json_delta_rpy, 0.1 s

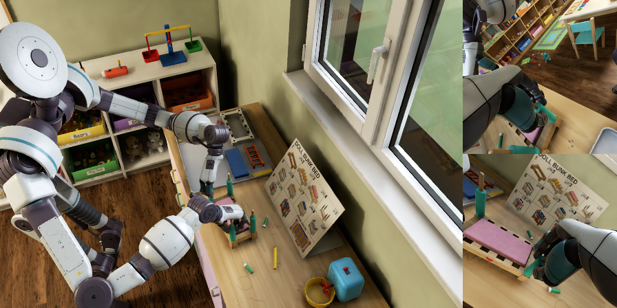R 712 -117 137, -1 2 -100, 87 49 0, 15, tips 21 41 152, 33 76 154, 9 77 154. L 605 81 135, 0 0 -100, 14 99 0, 15, tips 23 -40 153, 34 -75 154, 9 -76 154. Base. Camera 843 -1106 1564, -8 70 -71, 100 6 -5

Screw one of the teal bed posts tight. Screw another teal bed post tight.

{"right": {"position": {"x": 0.3, "y": 0.3, "z": 0.4}, "rotation": {"roll": -0.1, "pitch": 0.1, "yaw": -9.5}, "grip": 0.00}, "left": {"position": {"x": 0.6, "y": 0.0, "z": 0.1}, "rotation": {"roll": 0.0, "pitch": 0.0, "yaw": -9.4}, "grip": 0.00}}
